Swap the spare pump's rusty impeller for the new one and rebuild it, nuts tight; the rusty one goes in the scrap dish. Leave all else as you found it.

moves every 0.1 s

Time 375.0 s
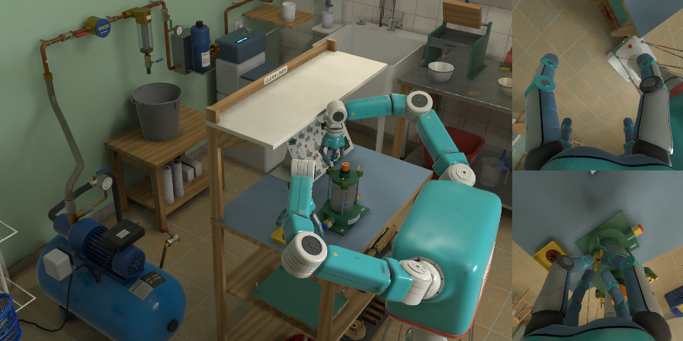C533 R569813742498600502594503467020t500483624i516500623m500516623r484500623e643753740 L532793616500600501546500589126t500573623i573500623m500427623r427500623e530758545

R501499500502445499500
R501499500502446499500
R501499500502446499500e500504502
R501498499502446499500
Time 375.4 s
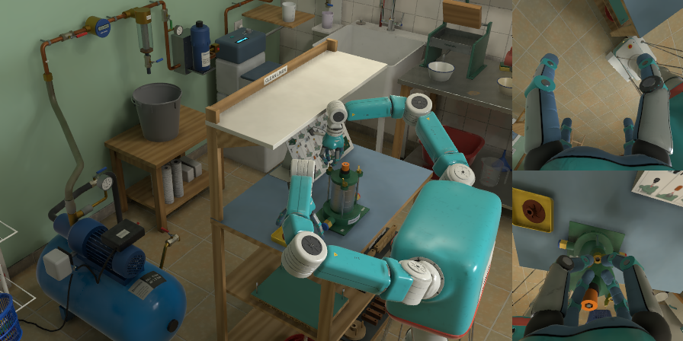C533 R569813743497600502588501547020t500483624i516500623m500516623r484500623e644756742 L532793616500600501546500589126t500573623i573500623m500427623r427500623e530757545

R501498499502446499500
R501499500502446499500
R501499500502445499500e500502501
R501498499502445499500
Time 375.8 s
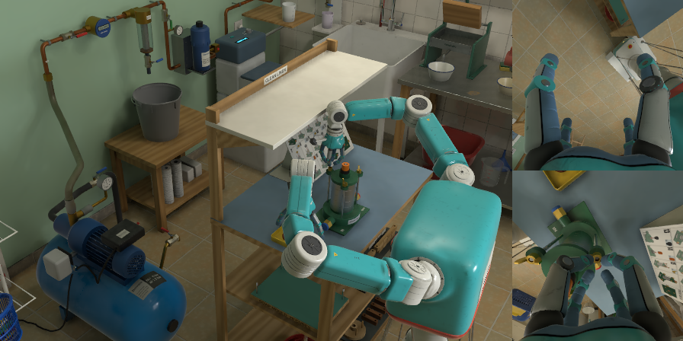C533 R569813743497600502526498596020t500483624i516500623m500516623r484500623e644758743 L532793616500600501546500589126t500573623i573500623m500427623r427500623e530758545

R501498499502445499500
R501499500502446498500
R501499500502446498500
R500500499501449499500
